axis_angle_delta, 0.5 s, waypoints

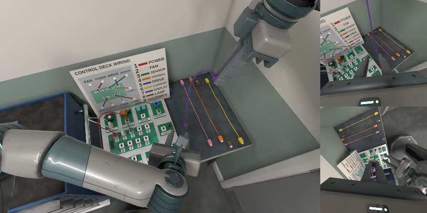R 596 -371 475, 6 25 -97, -97 23 0, 15. L 525 -272 259, 69 -20 -69, -27 -96 0, 37. Base. Camera 335 -225 805, 49 2 -87, -4 -100 -5

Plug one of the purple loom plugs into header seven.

right position: -1.0 -1.1 0.0; gripper: 0.0
left position: 0.6 -0.6 -1.7; rotation: 0.15 0.99 -0.03 0.3
base: 0.0 0.0 0.0
